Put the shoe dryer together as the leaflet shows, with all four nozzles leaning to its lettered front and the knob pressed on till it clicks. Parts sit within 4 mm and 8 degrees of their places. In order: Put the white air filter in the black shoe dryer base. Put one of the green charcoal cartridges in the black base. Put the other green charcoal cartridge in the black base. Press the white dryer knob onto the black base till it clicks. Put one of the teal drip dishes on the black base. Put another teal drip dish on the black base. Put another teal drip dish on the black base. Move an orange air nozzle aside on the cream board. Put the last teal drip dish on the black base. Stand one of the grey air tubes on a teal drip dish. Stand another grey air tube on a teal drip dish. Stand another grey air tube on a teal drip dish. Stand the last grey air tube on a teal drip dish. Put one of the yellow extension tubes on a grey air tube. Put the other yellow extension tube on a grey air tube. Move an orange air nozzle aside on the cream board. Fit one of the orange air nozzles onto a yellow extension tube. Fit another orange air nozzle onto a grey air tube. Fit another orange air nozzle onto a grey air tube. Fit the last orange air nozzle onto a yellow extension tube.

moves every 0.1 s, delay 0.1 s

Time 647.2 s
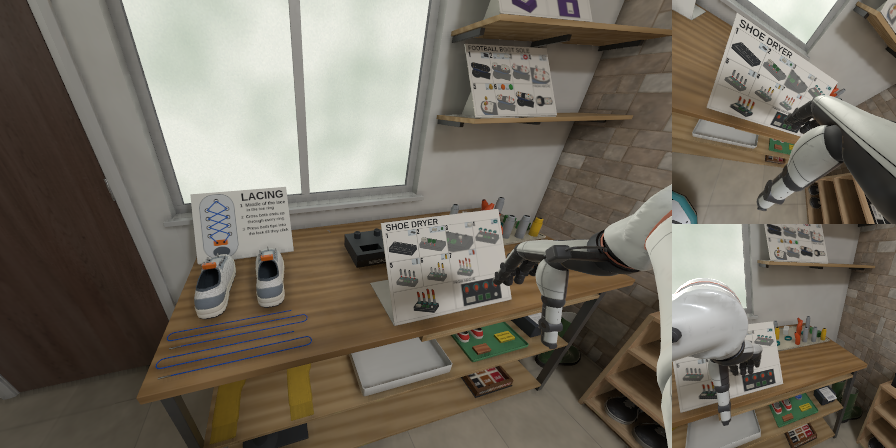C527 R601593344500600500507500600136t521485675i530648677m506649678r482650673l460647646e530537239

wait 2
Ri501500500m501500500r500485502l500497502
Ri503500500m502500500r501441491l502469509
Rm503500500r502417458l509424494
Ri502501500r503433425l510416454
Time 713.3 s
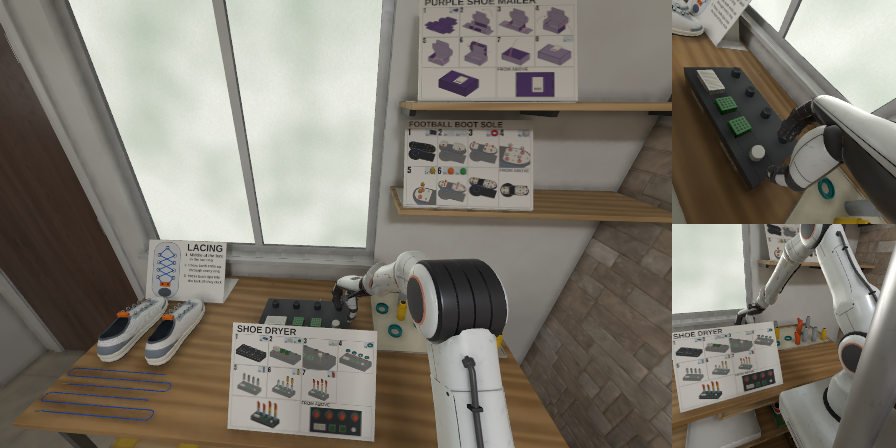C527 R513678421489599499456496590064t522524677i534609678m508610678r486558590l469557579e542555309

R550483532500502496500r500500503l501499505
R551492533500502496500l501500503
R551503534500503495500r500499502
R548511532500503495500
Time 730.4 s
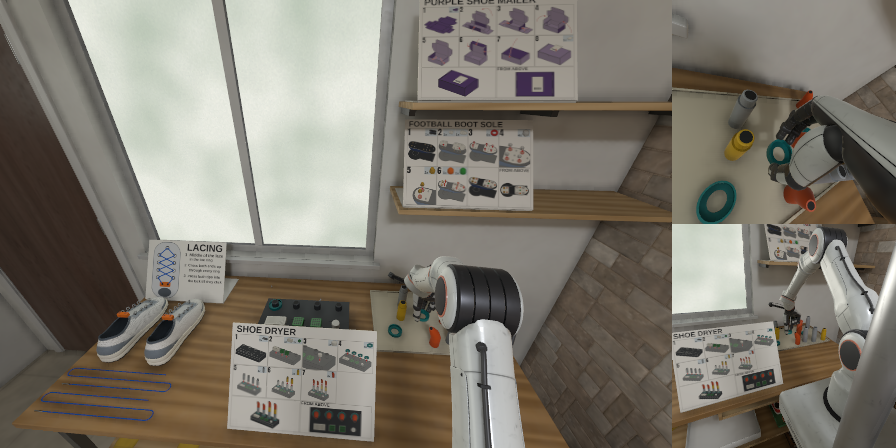C527 R589687428500600500571500571048t522531677i534599678m509601678r486558584l470558576e556565318

R464463502499499500500
R451474504499498500500
R442481505499497500500r499502498l500501498
R438486505499497500500
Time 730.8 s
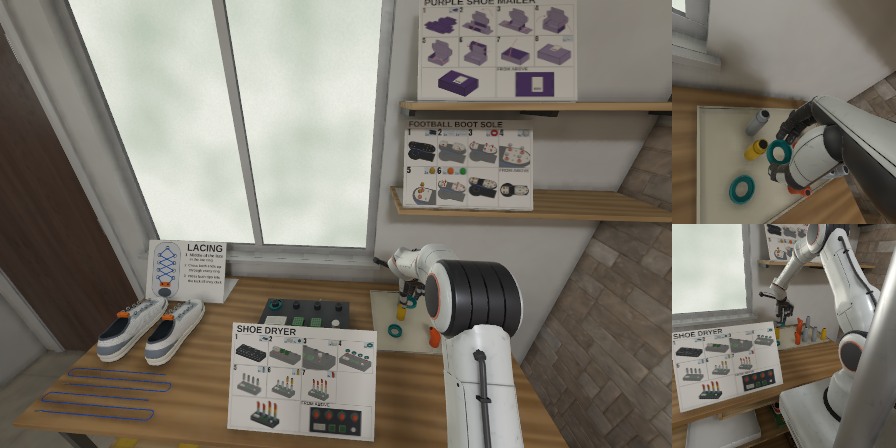C527 R569672430500600500569500573048t522531677i534599678m509601678r486559581l469559573e547557312

R436488505500497501500
R434491505500496501500
R436493505500496501500
R437495505499496501500
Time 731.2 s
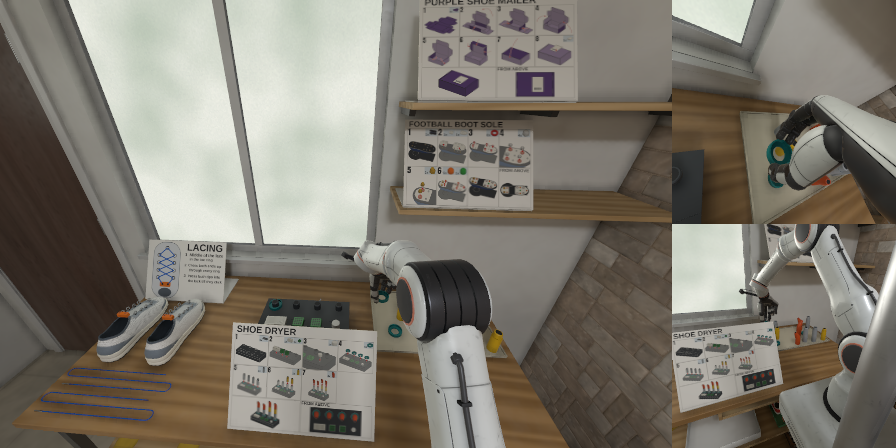C527 R541668432500600500565500576048t522531677i534599678m509601678r486560580l469560572e536558312

R436497504499496501500
R435499505500496501500
R436502505500497501500
R436505505500497501500
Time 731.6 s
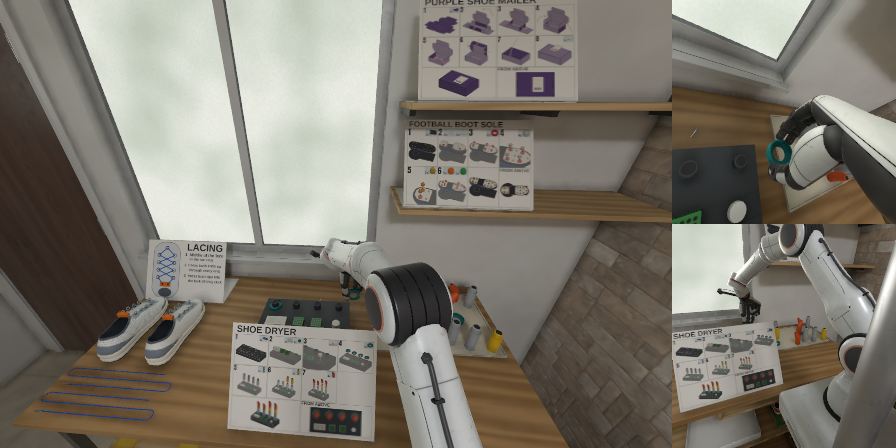C527 R513668435500600499561500579048t522531677i534599678m509601678r486560580l469560572e525563315

R437508505500496501500
R437510505500496501500
R438511505501497501500
R438511504501497501500
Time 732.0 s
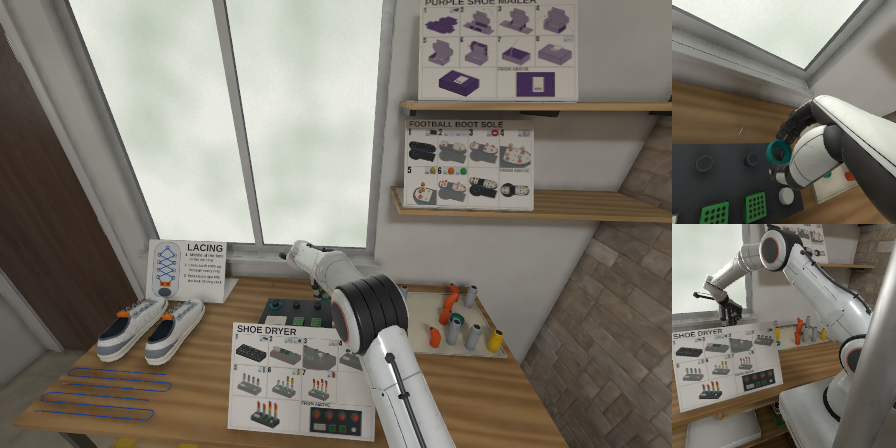C527 R489672437500600499558501581048t522531677i534599678m509601678r486560580l469560572e516571318

R443511504500497501500
R450511504
R463512503501498501500
R477512501
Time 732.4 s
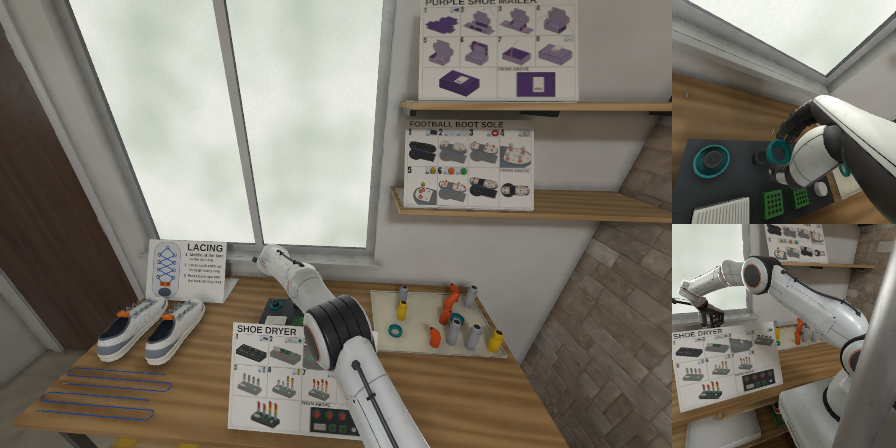C527 R465677438500600499555501583048t522531677i534599678m509601678r486560580l469560572e504586322

R490508500
hold
hold
hold
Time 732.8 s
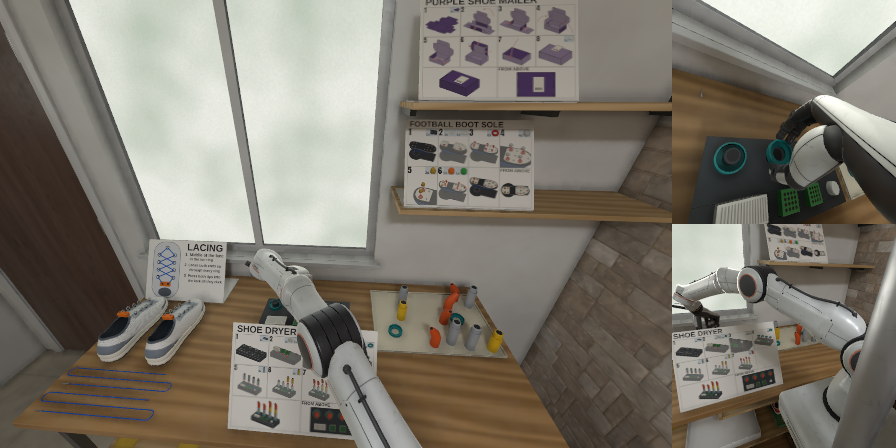C527 R460680439500600499555500584048t522531677i534599678m509601678r486560580l469560572e501592323

hold
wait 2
R502498499
hold
hold
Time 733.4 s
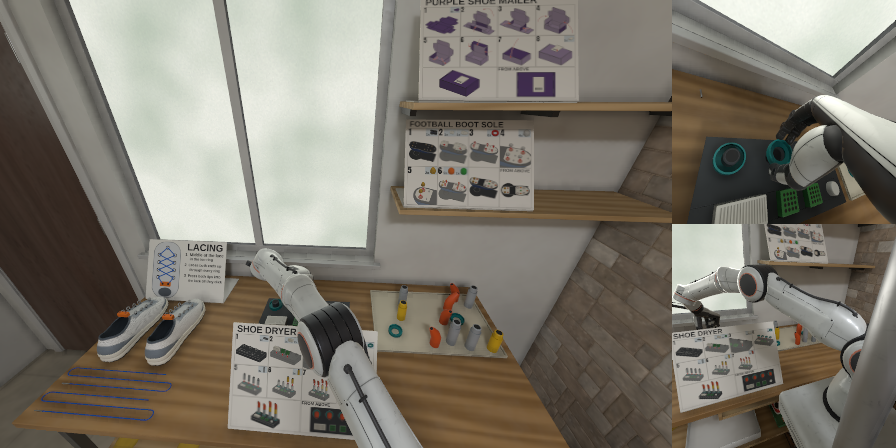C527 R461680439500600500555501584048t522531677i534599678m509601678r486560580l469560572e501592323

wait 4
R501500499
R502502499
R502504499501500501500
R502504499
R501503499
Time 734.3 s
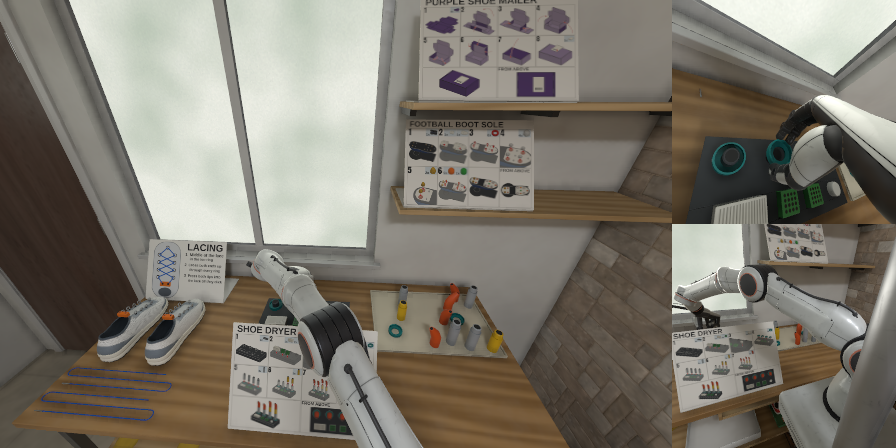C527 R461682439499600500554500584048t522531677i534599678m509601678r486560580l469560572e501592323

R501504499
R501505499
R501504499
R501503499
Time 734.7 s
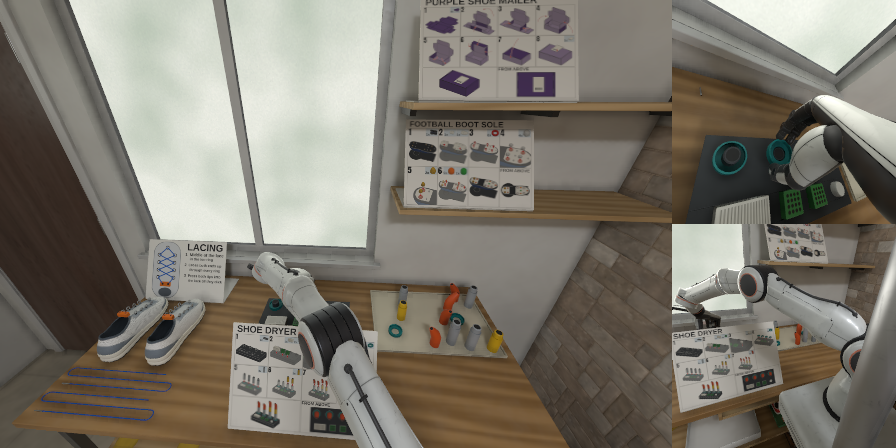C527 R461684439499600500554500584048t522531677i534599678m509601678r486560580l469560572e501593323

R500504499t502514498m499494499r500502499
R500505499
R501504499
R501503499
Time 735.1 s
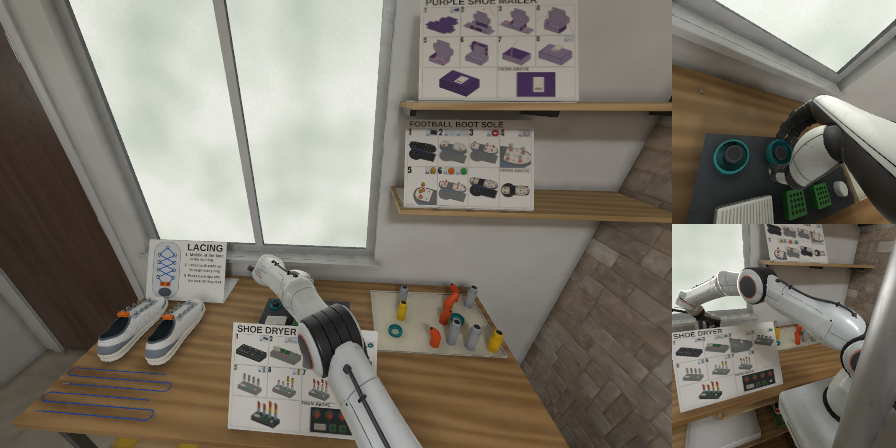C527 R461687439499600500555500584048t522531677i534599678m508601678r486561579l469560572e501594324

R501503499
R501504499
R501504499
R501503499
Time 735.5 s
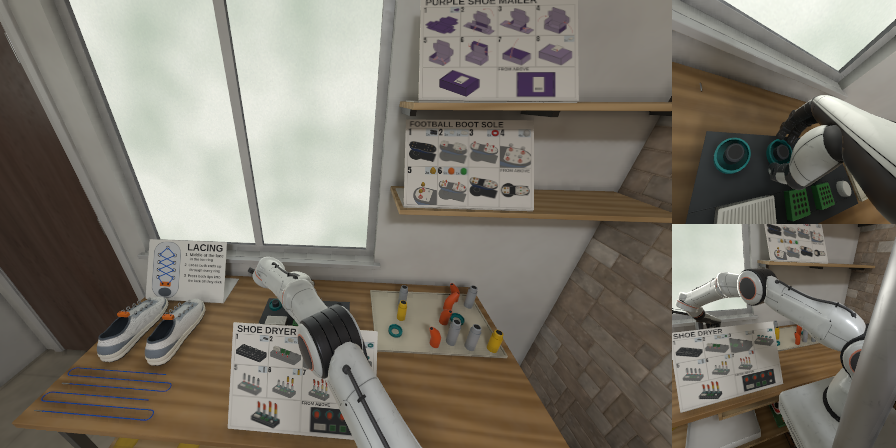C527 R461689439499600500554500584048t522531677i534599678m508601678r486561579l469560572e501595324

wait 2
Rt500507499i500497499m500497499
Rt500499500i500499500m500499500
Ri500501500m500501500
Rt500499500i500502500m500502500
Rt500499500i500503500m500503500
R501498499t500498500i500503500m500503500
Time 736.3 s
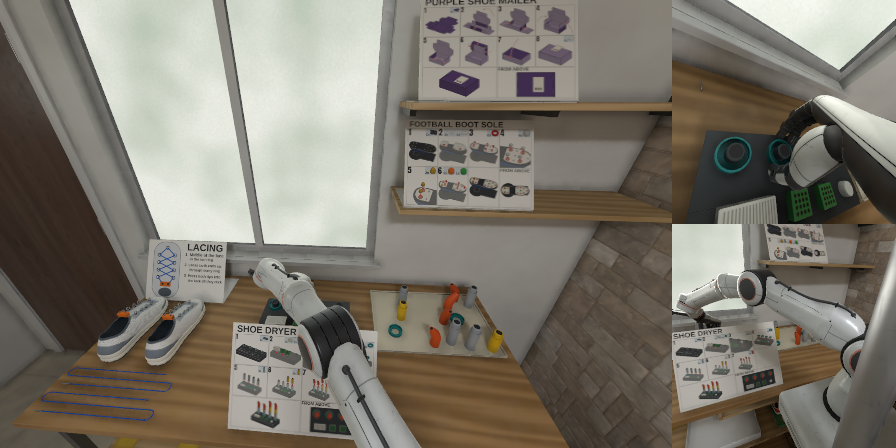C527 R461690439499600500555500584052t522529677i534601678m508603678r486561579l469560572e501595324

R502487498t500492500i500509500m500509500r500498505l501498505
R506476498m501509500l500498504
R518470496500502500500t499496500m501504500r500497509l501497508
R532473493499504500500t499500500r500499506l500499505
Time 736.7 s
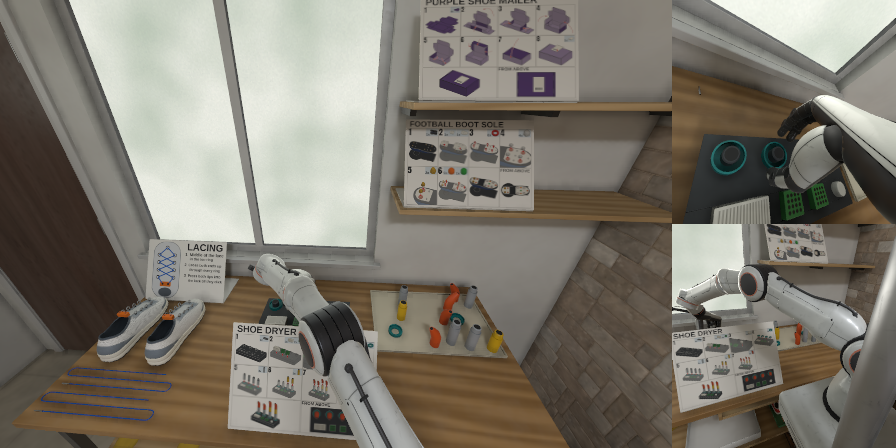C527 R463683439499600501555500584068t522522677i534610678m509612678r486559584l469558576e502592323

R546477490500507500500r500500505l500500504
R557480488500511500500r500500503l500500502
R561484486499514500500r500500503l501500502
R563487486499515499500l501500502
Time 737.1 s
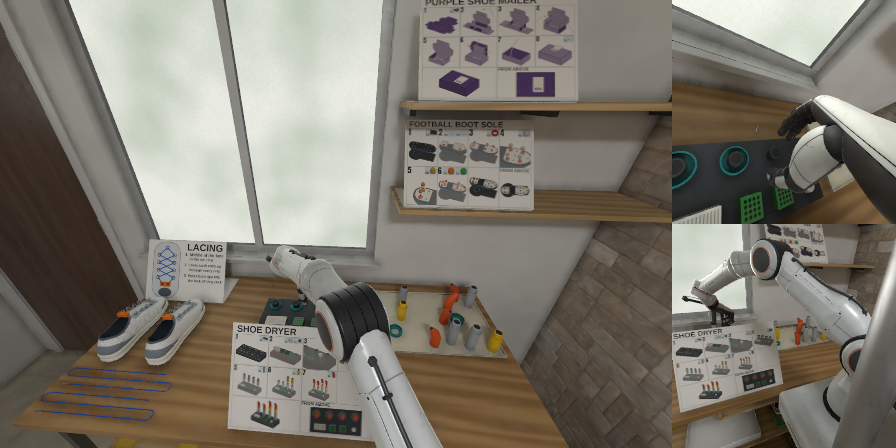C527 R483674435498600501565500576067t521522677i534610678m509611678r486558591l469557581e510576319

R565490486499515499500r500499502l501500502
R564493487499515499500
R565497487498515499500r500499501l500499501
R566500486498516499500l500499501
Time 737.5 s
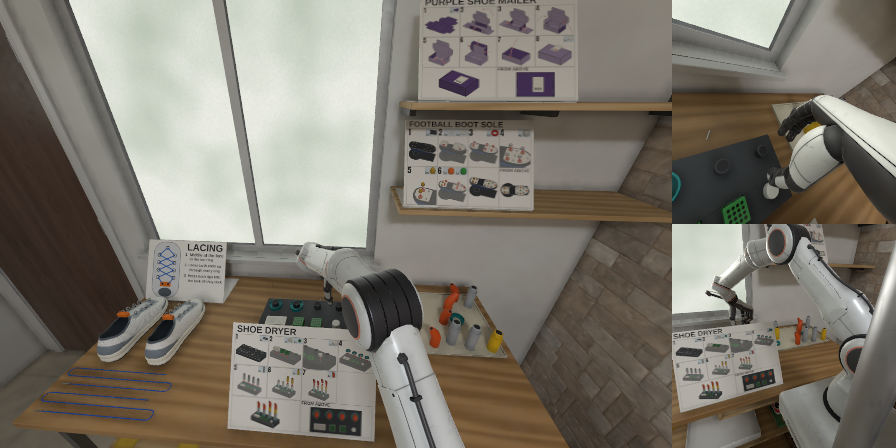C527 R514671429498600501582501558067t521522677i534610678m509611678r486557593l470556584e523565316

R565504486499516499500r500500501
R563508487499515499500
R563512487499514498500
R562514487499514498500
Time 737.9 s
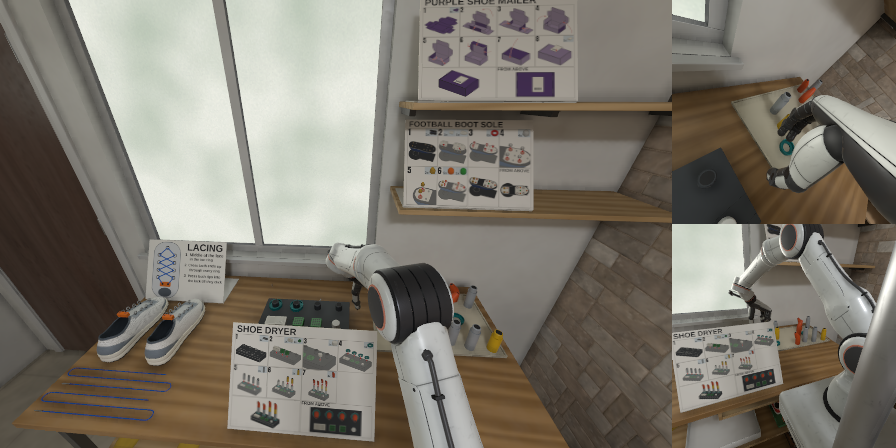C527 R538673424498600500592501540067t521522677i534610678m509611678r486557594l469555585e530562315

R554514488500511499500
R545513490500507499500
R532513493500504499500
R518512496
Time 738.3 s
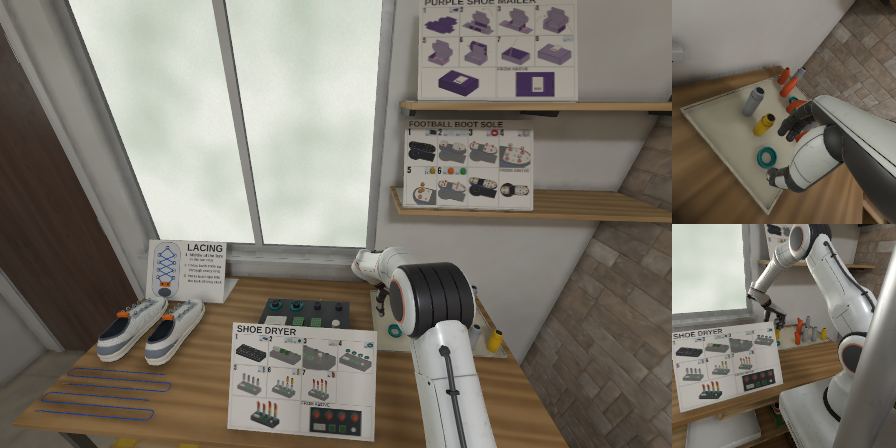C527 R559679420499600500596501527067t521522677i534610678m509611678r486557594l469555585e538562317

R507507498
hold
R500499499
hold
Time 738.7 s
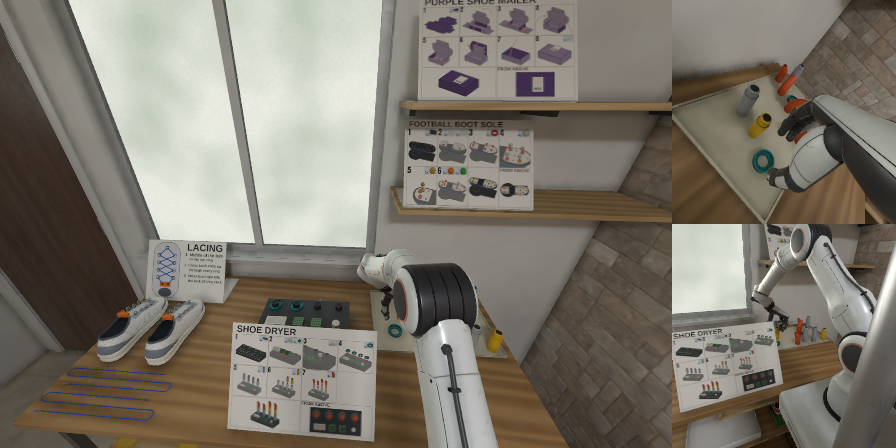C527 R562682419499600500597501526067t521522677i534610678m509611678r486557594l469555585e540563318

hold
hold
hold
R500499499
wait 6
R501508500
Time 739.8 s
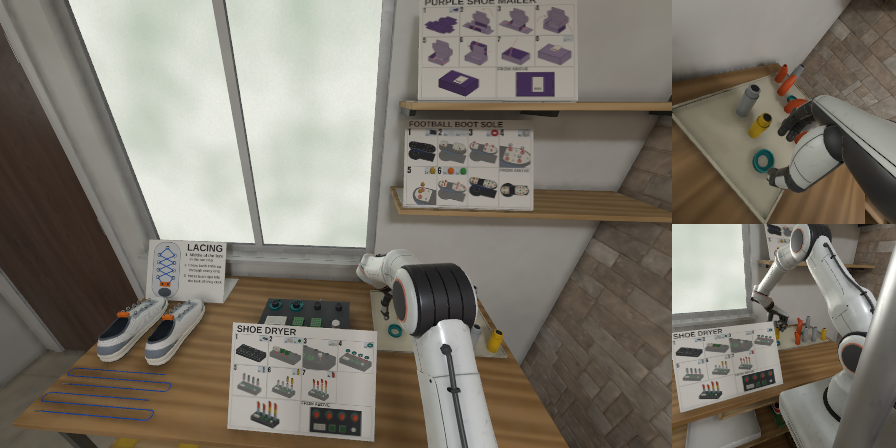C527 R562682419500600500596500526067t521522677i534610678m509611678r486557594l469555585e539563318

R501517500
R501527500
R501530500500500500500
R501531499
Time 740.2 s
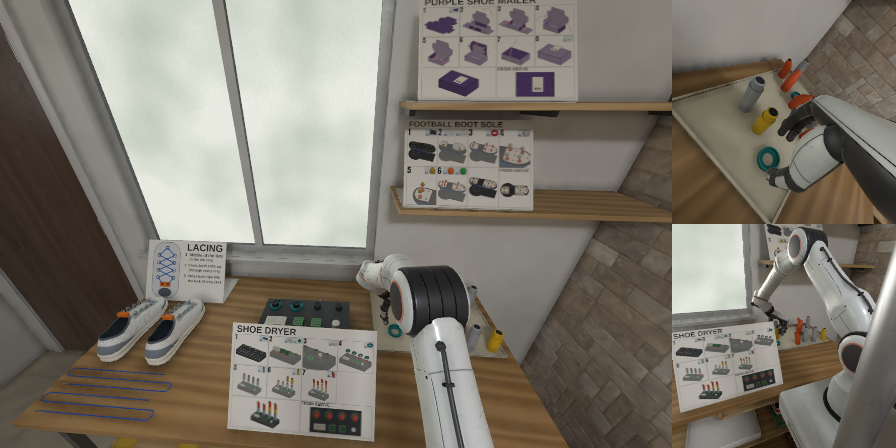C527 R562693420500600499597500526067t521522677i534610678m509611678r486557594l469555585e539568322

R500528499
R500521498
R500514499
R500507499
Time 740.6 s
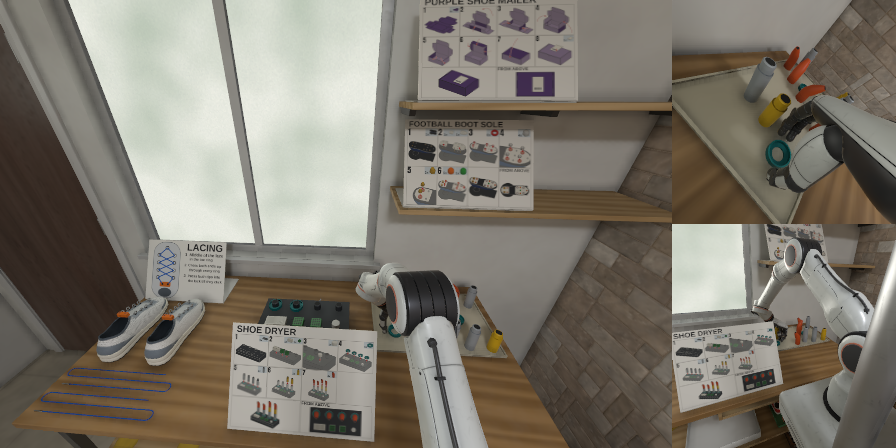C527 R562703420500600499597500526067t521522677i534610678m509611678r486557594l469555585e539573326

hold
hold
Rt500506500i500495500m500495500
hold
Ri500494500m500495500
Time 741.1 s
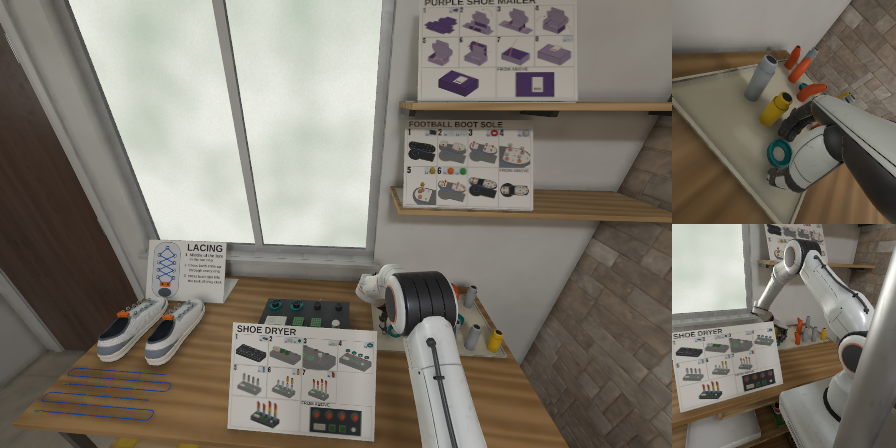C527 R562703420500600500597500526062t521524677i534607678m509607678r486557594l469555585e539573326

Rt501506500i500494500m500495500
Rm500495500
R501502498t500506500i500493500m500495500
Rt500507500i500493500m500495500
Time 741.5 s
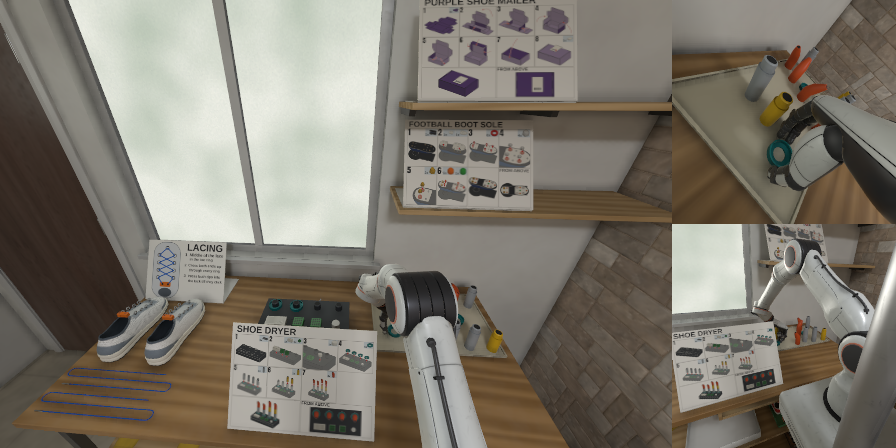C527 R562703420500600500597500526054t521526677i534603679m509601678r486557594l469555585e539573326

Rt500508499i500493499m500495500
Rt500502499i500492499m500500499
Rt500504499i500498499m500498499
Rt501509499i499497500m500496499r500500499l501500499
Rt501514498i499495499m500494499r500500496l501501496
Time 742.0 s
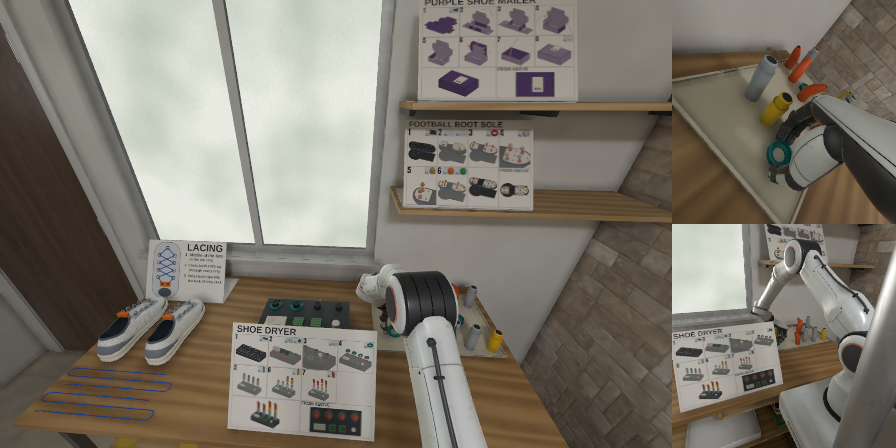C527 R562703420499600500597501526050t521528677i534598678m509600678r486557594l470555584e539573326

Rt501517497i499493499m500493498
Rr500500496l501501496
R500495498r500500496l501501497
R499483498m499492498r500500496l501501497
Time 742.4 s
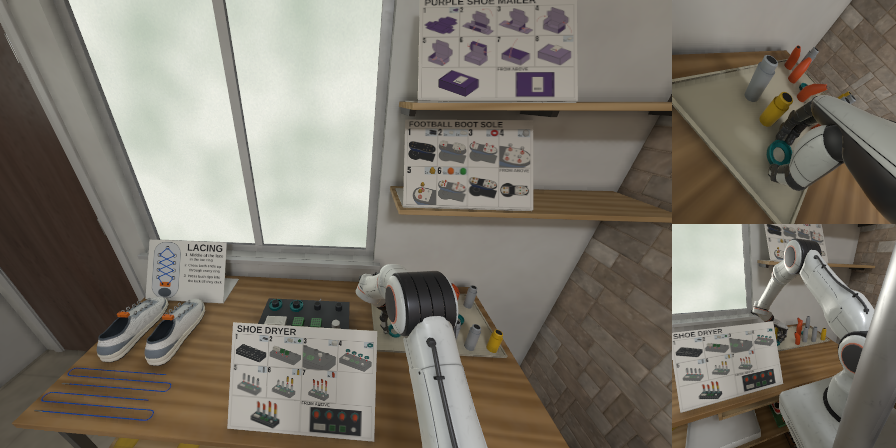C527 R562703420500600500597500526048t521530677i534597678m509600678r486557589l470557580e539573326

R491472498500499500500r500501496l500501497
R479467497500498500500m500492498r499501496l500500497
R465468497500494500500i499493498r499501496l500501497
R454470496499490500500
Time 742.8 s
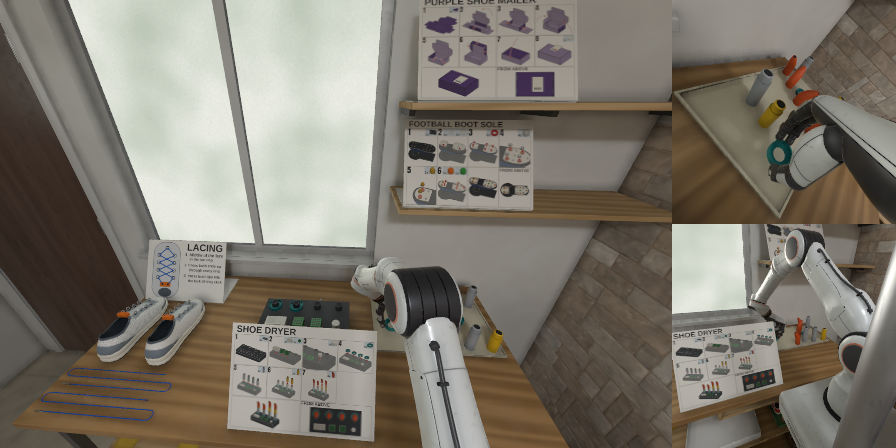C527 R554690419500600500595500531048t521530677i534597678m509600678r486558583l470558575e536566320

R446472497499488500500r500501497l500501497
R443474499500487500500
R442478502500486501500r500502498
R440481506500485501500
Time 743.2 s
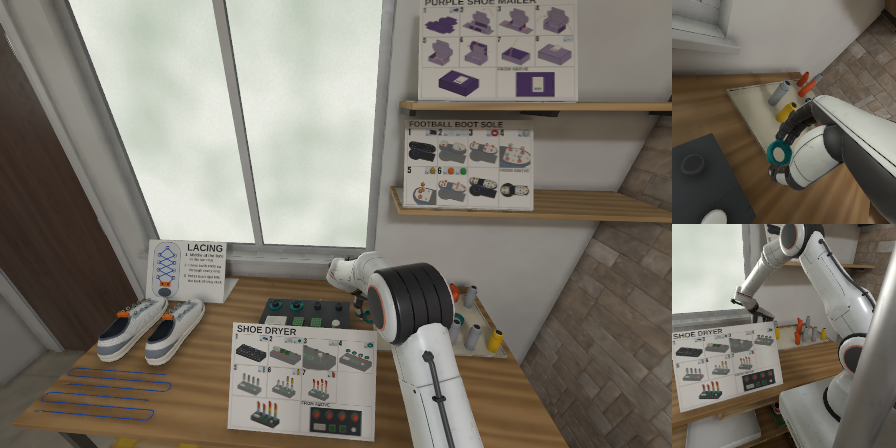C527 R533680418501600500589499546048t521530677i534597678m509600678r486559580l469559573e529561314

R441486512500485501500
R441492518500486501500r499502499
R444497523500486501500
R446502526500486501500
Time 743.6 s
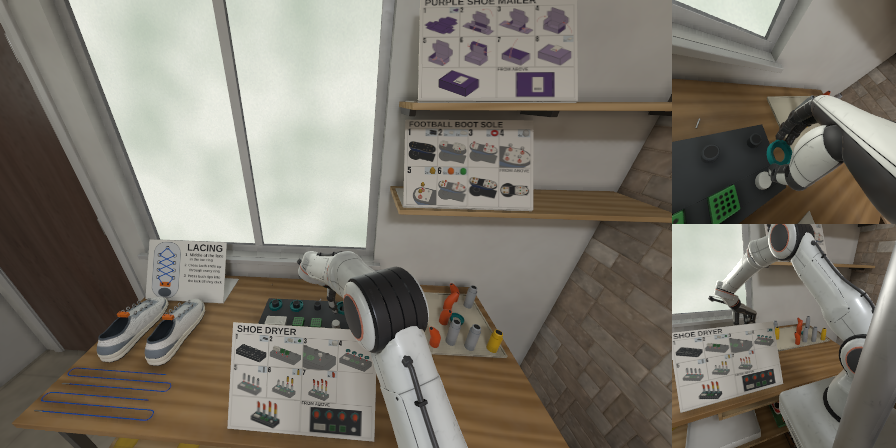C527 R507675425501600500577500564048t521530677i534597678m509600678r486561580l469559572e521563314

R451505527501488501500
R459506524501492501500
R470507518501495502500
R482509511
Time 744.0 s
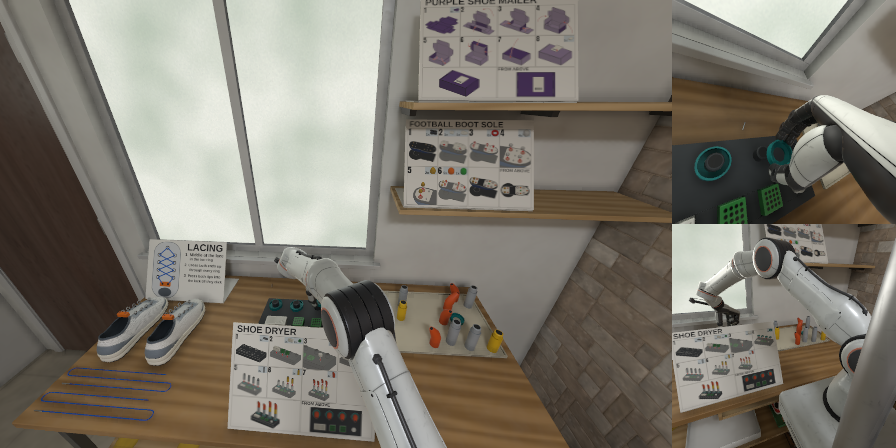C527 R487678435501600499566500575048t521530677i534597678m509600678r485561579l469559572e512576320

R492508506
R498503502501499501500
hold
hold
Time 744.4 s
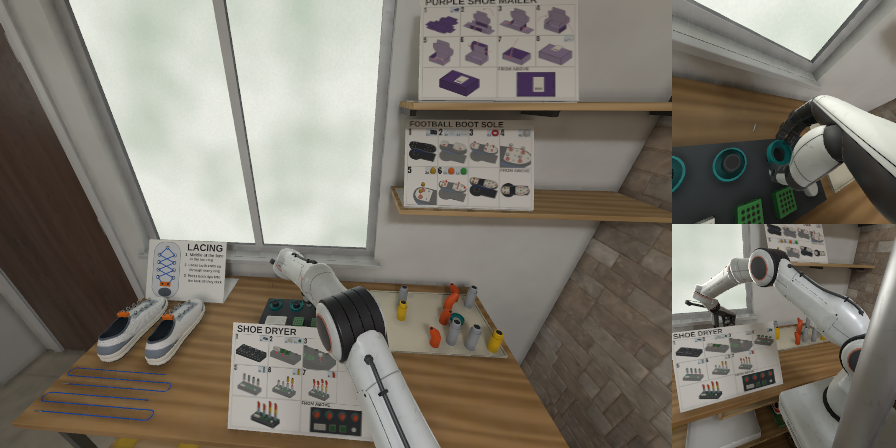C527 R483681437500600499565500576048t521530677i534597678m509600678r485561579l469559572e510581322

hold
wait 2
R502499499
hold
hold
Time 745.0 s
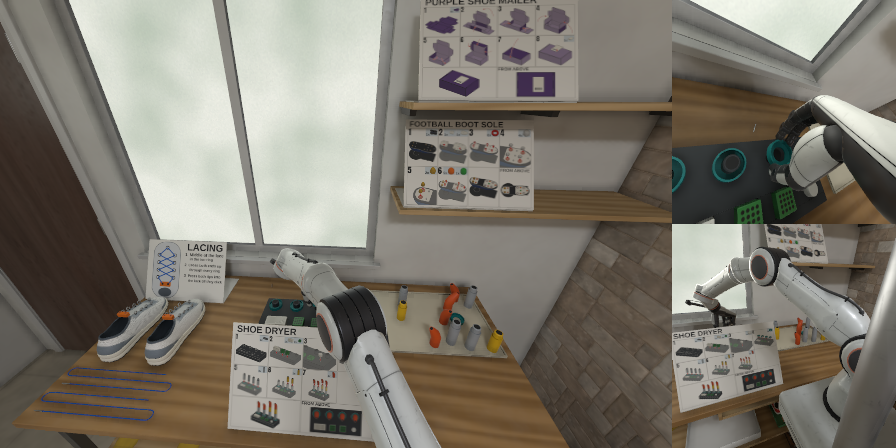C527 R483680438500600500565500576048t521530677i534597678m509600678r485561579l469559572e510581322

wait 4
R501500500
R501502500500500499500
R501504500500500498500
R500504500
